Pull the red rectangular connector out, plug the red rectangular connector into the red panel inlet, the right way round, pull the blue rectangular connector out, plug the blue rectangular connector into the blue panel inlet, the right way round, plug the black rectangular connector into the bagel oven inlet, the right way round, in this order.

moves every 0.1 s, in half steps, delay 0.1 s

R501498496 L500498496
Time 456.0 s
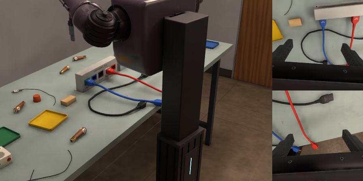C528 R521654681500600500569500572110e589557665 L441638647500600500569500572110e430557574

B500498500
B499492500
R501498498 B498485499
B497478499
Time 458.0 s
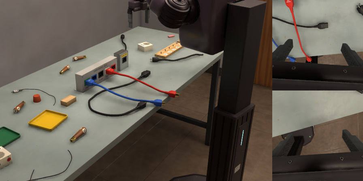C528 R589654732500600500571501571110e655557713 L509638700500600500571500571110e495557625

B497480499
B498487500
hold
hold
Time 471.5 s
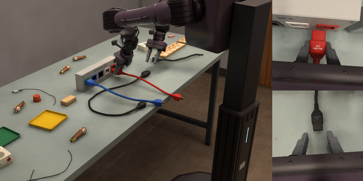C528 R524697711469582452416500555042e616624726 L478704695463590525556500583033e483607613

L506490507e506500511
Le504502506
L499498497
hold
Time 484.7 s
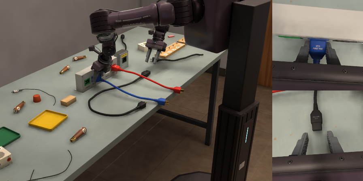C528 R523697712469582452416500555042e616624726 L451702666464590524555500583033e474601583

hold
hold
hold
R497512486 L505496498500500500513
R491528475
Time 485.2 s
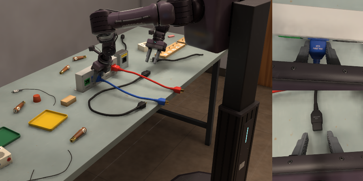C528 R523697712469582452416500555042e616624726 L451702666464590524555500583033e474602583

R489536472
R488536476
R491534479 L503496497
R493530484
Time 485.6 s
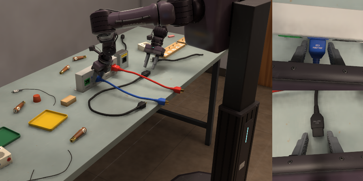C528 R520705706469582452416500555042e611628723 L451702666464590524555500583046e474601583

R495522490
R497514492
R500508496
hold
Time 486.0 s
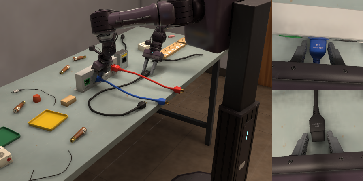C528 R519709704469582452416500555042e610630722 L451702666464590524555500583046e474601583

hold
R504498500500500500460
R503498499500500500460
R503498499500500500460
hold
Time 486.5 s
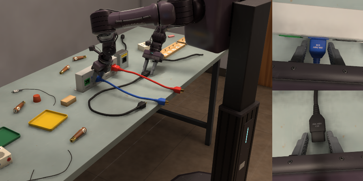C528 R519710704469582452416500555042e610630721 L451702666464590524555500583046e474601583

R503498499500500500466
hold
R503496499502500501500 L505494498
R504482500504500506500 L511472494501500498500
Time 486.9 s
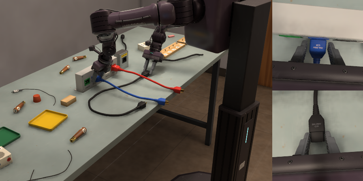C528 R519710704469582452416500555033e610630721 L451702666464590524555500583046e474601583

R508468501508498512500 L520450488501500498504
R512468503512496518500 L529440492503504497500
R513474505517494524500 L535442499505510493500
R513480505518494526500 L544458509507516488500
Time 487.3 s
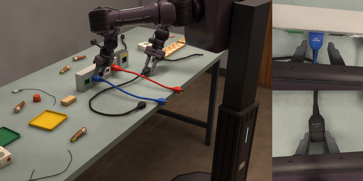C528 R520705704461582458416487552033e617629723 L456691664467591526557497582046e473598578

R512482507520494527500 L551474518511520483500e499486480
R512484507521492528500 L554484521514524480500
R513484505521492528500 L556486522514526480500
R514484503520494527500 L558486521515526478500
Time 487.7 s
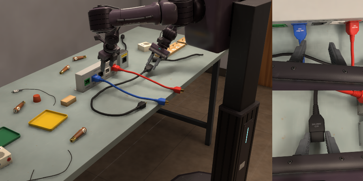C528 R523701706445578469419460542033e634629724 L468686669487591540570480569050e474596571

R514482503521494530500 L558486521515526478500
R515482506521494530500 L558484521514524480500
R515482506520494527500 L560484521514524480500
R513482505521492528500 L558484521515526478500
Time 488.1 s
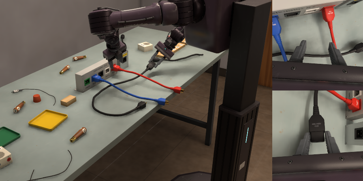C528 R526697707433570477427440532033e644627723 L480683673507587549576464554050e474596568

R514482503521492528500 L557484520515526478500
R516482504519494529500 L557484518517526479500e499504508
R516480502521494530500 L559486519517526479500
R516480502521492530500 L557486520514526480500
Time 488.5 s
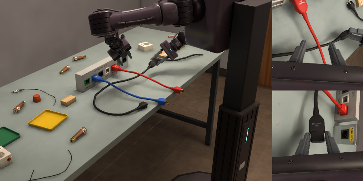C528 R528694708420558483440422517033e654625721 L492680678531577555577446532050e474598568

R514480503521492528500 L554488521514526480500
R514480503521494528500 L551490524514526480500
R514480501521494530500 L551494524515526478500
R516480502521494530500 L550496526515524478500
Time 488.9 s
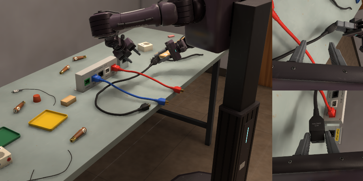C528 R531690709411543487457410500033e660623719 L504677683554564554572431510050e474601574

R517480500519492529500 L548498525514524480500
R517478500519492529500 L545498528514526480500
R517478500521494530500 L544500530514526480500
R517478500520494531500 L544502530516526481500
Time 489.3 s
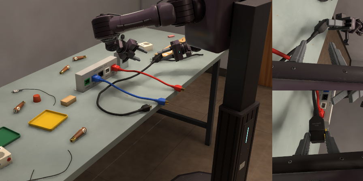C528 R535686710404526488477404483033e664623717 L514677690573548548560420489050e475607584

R517478500520492531500 L543504528515526478500
R518478498518492531500 L543502528515524478500
R518478498518492531500 L543502528514524480500
R518478498521492530500 L541502527514526480500
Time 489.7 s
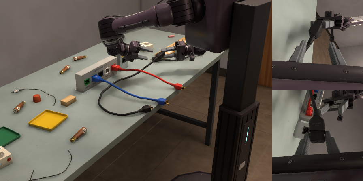C528 R539681710401506485499405468033e665624715 L523678697588529537542414469050e479613600

R518478498519492529500 L539502526514524480500
R518482498516494526500 L534502522513520484500
R514486497512496520500 L526502515509516488500
R508490497506496513500 L513498505505508493500
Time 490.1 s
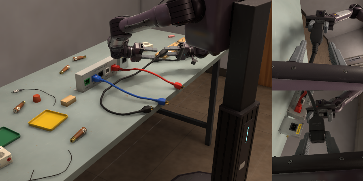C528 R542678710402491480517413455033e665627714 L531679703596514523523414455050e489618618

hold
L500498496
hold
hold
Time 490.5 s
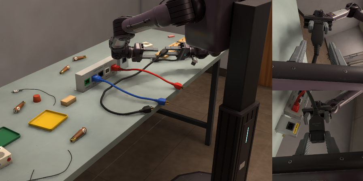C528 R542677710403488479520414453033e665628714 L532679703597511521520414453050e492619621

hold
hold
hold
hold
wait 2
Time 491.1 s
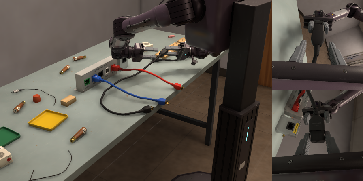C528 R542677710403488479520414453033e665628714 L532679704597512521520414453050e492619621

hold
hold
hold
hold
hold
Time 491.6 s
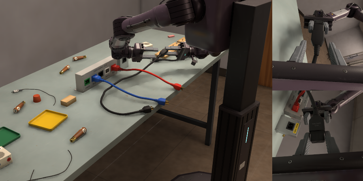C528 R542677710403488479520414453033e664628714 L532679704597512521520414453050e492619621

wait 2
L503498497502502501500
L509496499500508504500
L514496503497516507500
L517496505494522510500
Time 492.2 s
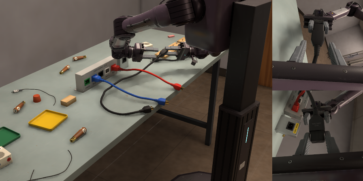C528 R542677710403488479520414453033e665628714 L533679704597513518520414453050e493618623

L524498505495524513500
L528498505498518510500
L530500499499510504500
L526502495499504502500
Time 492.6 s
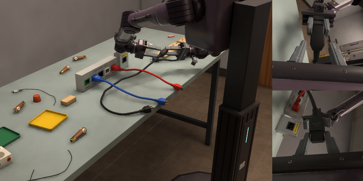C528 R543678711403488479520414453033e665628714 L537679706598521502519414452050e500615634

R500496496499500502500 L522502494
L513500494
hold
hold
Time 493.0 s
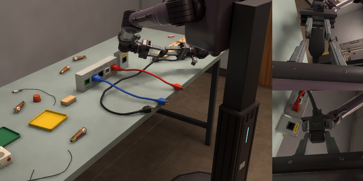C528 R542678710403489480520414453033e665628714 L542680706598522500519414452050e501615634

L501498496500500500460
L501498496500500500460
L501498496500500500460
L501498496500500500460
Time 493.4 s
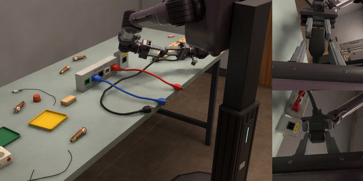C528 R542678710403489480520414453033e665628714 L542680706598522500519414453040e501615634

L502496494500500500466
hold
hold
hold
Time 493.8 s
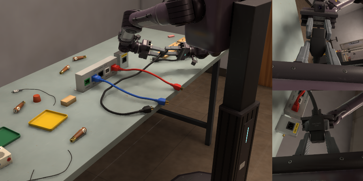C528 R543677710403488480520414453033e665628714 L542680706598522500519414453033e501615634

hold
hold
hold
hold
R501498496500498500513
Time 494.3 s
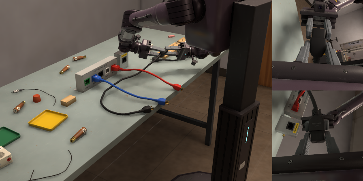C528 R543677710403488480520414453033e665628713 L542680706598522500519414453033e501615634

hold
hold
R501498498499500502500
hold
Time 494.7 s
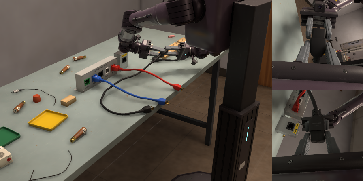C528 R543677710403489479520414453041e665627714 L542680706598521500519414452033e501615634

hold
R511496500 L496500499498494506500
R529496509498500499500 L490504503496484511500
R541494516496500494500 L483508506493476517500
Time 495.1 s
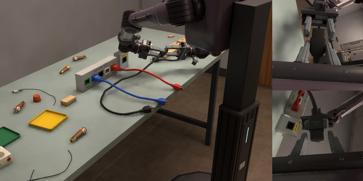C528 R544677711403488479520414454046e665627714 L541680706597523502522414453033e501615634

R540488518493502491500 L480510507492472520500
R533484519489504485500 L477510508491470522500
R526480517485506479500 L475510509491470522500e462486459
R519478516483506478500 L473510509491470522500
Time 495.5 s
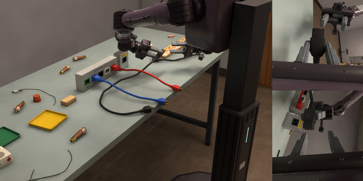C528 R553675716402496482511409460046e671619715 L537683709590537520542417465033e492612625

R517476517483506478500 L473510509491470524500
R517476517482506476500 L474512507491470524500
R518476515482506476500 L474512507491470522500
R515480512485506479500 L474512507491468522500
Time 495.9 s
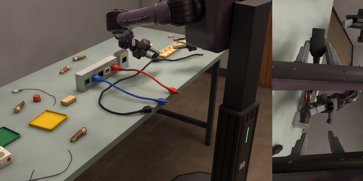C528 R556670720402512486492404473046e676605716 L531686712576553536562424481033e485610616

R512484509488504482500 L473512504491468522500
R509488504492502488500 L473510504491470522500
L473510504491470524500
L473510504491470524500
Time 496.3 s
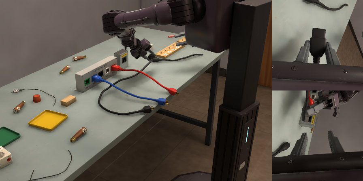C528 R559667723403522487480404482046e678595716 L525689714557566549576435501033e482610610

L471510504489470522500e498486506
L471510504489470522500
L473510502491468522500
L473510502491468522500
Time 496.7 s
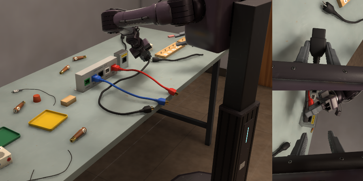C528 R559667723403522487480404482046e678595716 L518692716533577555583448522033e481608609

L473508502489470522500
L474508501489470522500
L474508501489468523500
L472508500489468522500e520494542
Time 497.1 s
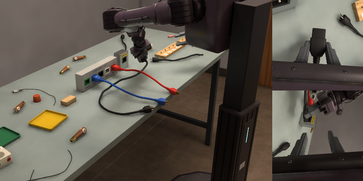C528 R559667723403522487480404482046e678595716 L512694717508583555582464544033e482608612

L472506500491470522500
L472506500491470522500
L474506501489468522500
L474506501489468522500
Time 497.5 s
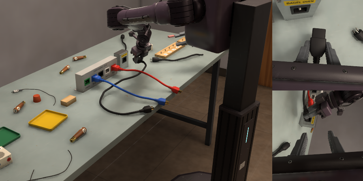C528 R559667723403522487480404482046e678595716 L505696718482585549575480563033e486607619

L475506499491468522500e544522547
L474506501491470522500e549538540
L474506501490472520500e550542537
L476506501492476514500e543530532
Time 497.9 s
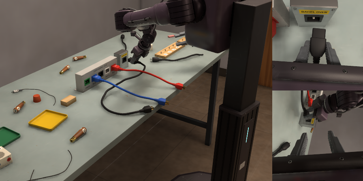C528 R559667723403522487480404482046e678595716 L499698719459583537562495579033e493612628

L479504505497486507500
L488502504497494503500
L496498500
hold
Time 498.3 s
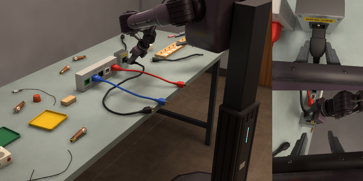C528 R559667723403522487480404482046e678595716 L495699720452582532555500583033e498616631

hold
hold
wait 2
L500498496
hold
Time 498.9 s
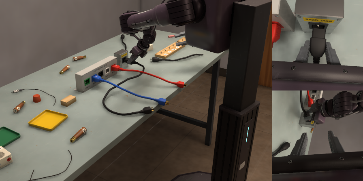C528 R559667723403522487480404482046e678595716 L495699720452582532555500583033e499616632

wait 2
L500496496
hold
L497496497500496500500
L493496497497494501500
